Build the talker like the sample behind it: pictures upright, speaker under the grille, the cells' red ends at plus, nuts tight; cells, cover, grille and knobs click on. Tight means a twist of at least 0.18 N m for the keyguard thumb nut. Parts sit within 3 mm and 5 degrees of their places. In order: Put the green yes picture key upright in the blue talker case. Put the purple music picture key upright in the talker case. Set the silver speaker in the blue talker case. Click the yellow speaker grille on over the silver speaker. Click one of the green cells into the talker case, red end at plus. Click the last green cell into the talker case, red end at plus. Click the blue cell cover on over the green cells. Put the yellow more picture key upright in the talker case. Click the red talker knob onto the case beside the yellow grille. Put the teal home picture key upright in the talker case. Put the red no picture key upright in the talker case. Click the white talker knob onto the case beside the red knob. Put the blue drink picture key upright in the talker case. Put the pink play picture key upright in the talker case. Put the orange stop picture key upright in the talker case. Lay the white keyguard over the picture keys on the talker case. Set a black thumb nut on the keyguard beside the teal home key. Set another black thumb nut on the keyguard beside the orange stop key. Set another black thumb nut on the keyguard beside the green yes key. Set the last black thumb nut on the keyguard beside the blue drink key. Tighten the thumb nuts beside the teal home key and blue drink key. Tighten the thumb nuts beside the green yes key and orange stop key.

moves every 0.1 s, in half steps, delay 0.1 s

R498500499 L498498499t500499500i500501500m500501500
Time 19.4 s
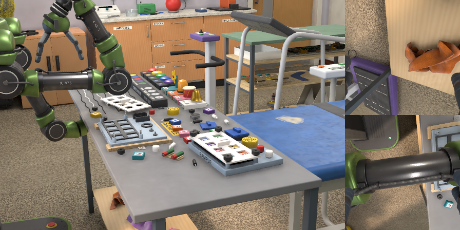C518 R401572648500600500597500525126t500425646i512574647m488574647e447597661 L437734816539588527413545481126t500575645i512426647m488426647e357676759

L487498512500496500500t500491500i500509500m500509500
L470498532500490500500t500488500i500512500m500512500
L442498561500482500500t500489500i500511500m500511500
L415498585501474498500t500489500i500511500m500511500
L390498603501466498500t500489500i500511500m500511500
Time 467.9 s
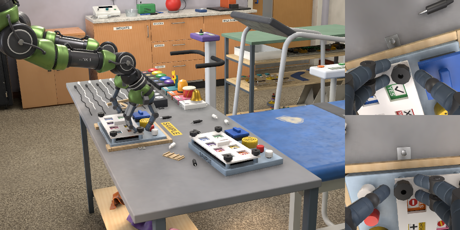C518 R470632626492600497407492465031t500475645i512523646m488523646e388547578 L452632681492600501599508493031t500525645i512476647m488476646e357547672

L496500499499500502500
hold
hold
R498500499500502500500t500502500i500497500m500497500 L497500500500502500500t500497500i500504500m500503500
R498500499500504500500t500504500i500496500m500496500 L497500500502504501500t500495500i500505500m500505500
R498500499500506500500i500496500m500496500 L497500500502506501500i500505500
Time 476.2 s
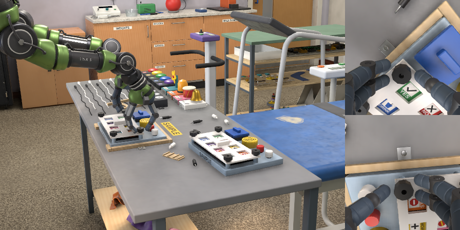C518 R471632626492600497406492466031t500475645i512523647m488524647e388547578 L452632681493600504585509448031t500525646i512476647m488476646e360546674

Ri500499500m500499500 Lt500499500i500501500
R497500500500502500500t500504500i500495500m500495500 Lt500495500i500505500m500505500
R498500499502504501500i500495500 L498498499500504500500
R498500499500506500500t500504500i500495500m500495500 L498498499500506500500t500495500i500505500m500505500
R498498499500508500500t500504500i500495500m500495500 L498498499500508500500t500495500i500505500m500505500
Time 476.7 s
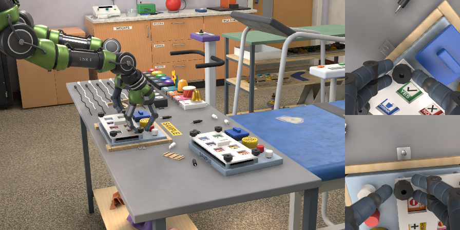C518 R470632626492600497406491466024t500478645i512519647m488520647e389547578 L452632681493600505584509447023t500520645i512480647m488480646e360546674

R498498499500516500500t500504500i500495500m500498500 L498498499500514500500t500495500i500505500m500505500
R498498499500526500500t500504500i500495500m500501500 L497498500500526500500t500500499i500505500m500505500
R498498499500546500500t500499500i500495500m500501500 L496500499500546500500t500498500i500501500m500501500
R497498497500570500500t500501500i500499500m500498500 L494500498502570501500t500482492i500513495m500512495
R497500497500594500500t500517493i500488495m500485495 L494500498502592501500t500469483i500522489m500522489
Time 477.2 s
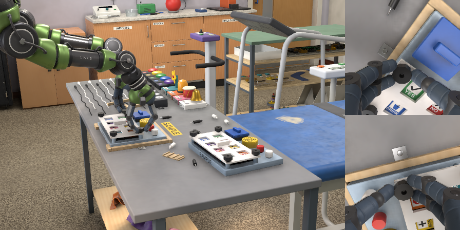C518 R470632625491600499401491486019t500481646i512514647m488519647e389546579 L451632681494600506572509431018t500519646i512484647m488484647e361545674

R498500496500616500500t500530484i500479489m500476489 L494498498500610500500t500465478i500526486m500526487
R498498496500628500500t500532481i500476487m500475488 L493498499499620502500t500464477i500528485m500527486
R495496496500634500500t500526486i500480490m500478490 L493496499499624502500t500464477i500529484m500528486
R495496496497636500500t500528484i500477488m500475488 L492496501499624502500
R495496496497636500500t500531481i500474486m500472486 L492496501499624502500
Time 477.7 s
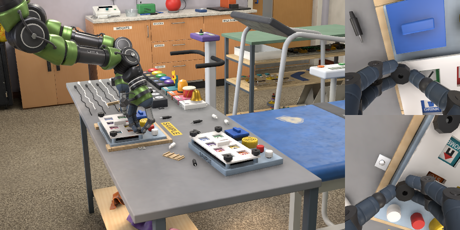C518 R470632625493600507428490569013t500485644i512512646m488517646e394544584 L451632681501600510495510401013t500515644i512486646m488486646e372541677

R495496496497636500500t500534478i500471484m500469484 L493496502500626503500
R495496496499634502500 L492496503500626503500
R497496497499634502500t500533479 L492496503500624503500
R497494497499634502500 L493496505502624501500
R497494497499636502500 L493496505502624501500
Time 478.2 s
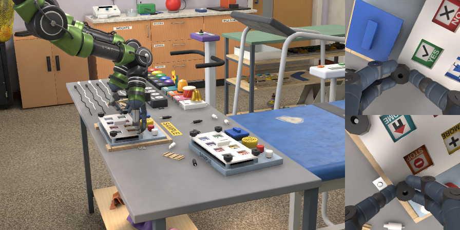C518 R469632625502600509522491597012t500485643i512513646m488517646e407536593 L451632681508600504416509447013t500515644i512485646m488486646e384534677

R496494499499636502500 L493496505503624503500
R496494499500636500500 L495496506503624503500
R496494499500636500500 L495496506503626503500
R497494497502636501500 L495496506503626500500t500465478i500531483m500528485
R498494499502636501500 L498494506503626500500
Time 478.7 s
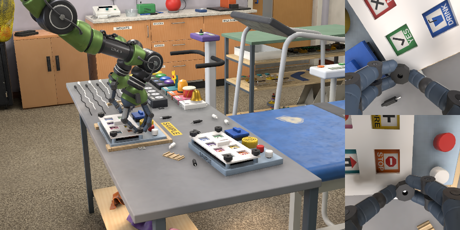C518 R469632626509600503591491541012t500485643i512513646m488516646e415532593 L451632681509600497405509529012t500515644i512485646m488485646e386533673

R498494499502638501500 L498496506503624500500
R497496500502638501500 L498496506503624500500
R498496499503638500500 L498496506503616500500
R498496499503636500500 L496496505503604500500
R498496499503636500500 L496496505504574498500
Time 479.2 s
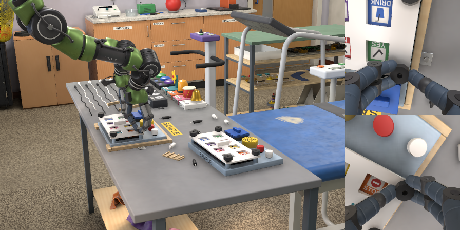C518 R470632626507600493575490435012t500485643i512512646m488516646e409538585 L451632682502600491473509596013t500514644i512484646m488485646e376540669

R498496499503636500500 L496496505504542498500
R497496497503626500500
R497498497503608500500
R497498497503576500500 Lt500466479i500533482m500529485
R496498499501542498500
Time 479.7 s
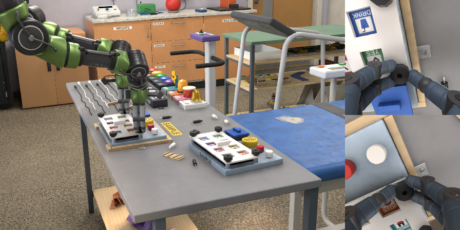C518 R470632626498600491493491401012t500484643i512512646m488516646e397544579 L451632682500600492498508600013t500514644i512484646m488485646e371542669

hold
hold
hold
R494498498501526498500 L496498502500526500500
R497498497501550498500 L496498502500550500500
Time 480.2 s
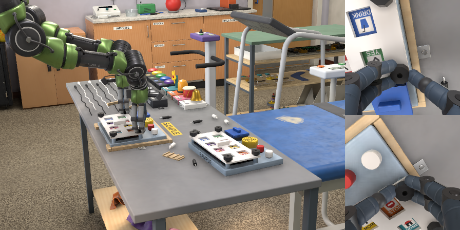C518 R470632626498600491481491402012t500484643i512511646m488516646e395545578 L451632682500600492498508600013t500515644i512484646m488485646e371542669

R497496497501564498500 L497498503501566498500
R494496498501560498500t500533480i500477487m500468483 L496498502501562498500
R493496499501542498500i500481489m500467482 L496498502501544498500
Ri500484490
Rt500533480i500486491m500466481
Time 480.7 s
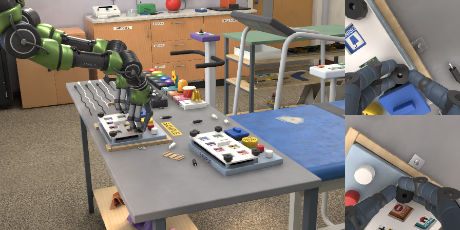C518 R471632625495600493448491415008t500485643i512503643m488518646e391546577 L451631682496600492533508594013t500515644i512484646m488485646e366544669

hold
hold
R490498502500494500500t500529484i500489493m500469484 L496498502500530497500
R490498502500488500500t500513495i500495498m500486495 L497498500498554499500
R490498502500488500500t500499500i500501500m500501500 L497498500498566499500
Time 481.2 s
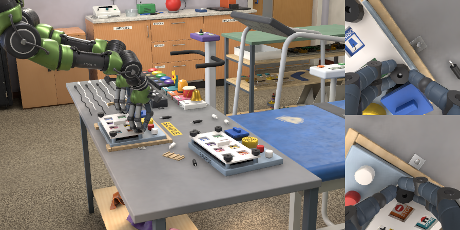C518 R471632625495600493446491416008t500485643i512503643m488518646e391546577 L451632682496600493538508592013t500515644i512484646m488485646e365544669

R490496502t500498500i500501500m500502500 L497498500501564498500
R490496502t500498500i500502499m500503500 L493498502501544498500t500467480i500535480
R490494502t500497500i500503500m500504500 L492498503501524498500i500536479m500524487
Rt500494501i500515502
R492494503t500492501i500520503 L492500506
